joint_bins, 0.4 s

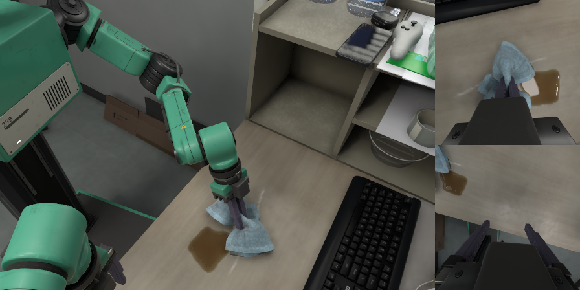R joints 88 65 -77 88 -91 101 -157, 448 -277 183, 0 0 -100, 0 -100 0, 80. L joints 53 18 -64 82 43 -75 35, 584 25 28, 34 -18 -92, -35 -94 6, 7. Torso joints 683. Camera 669 -357 739, -24 62 -75, 93 37 0

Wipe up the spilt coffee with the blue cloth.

128 128 128 128 128 128 128 255 130 104 120 117 118 125 143 18 128
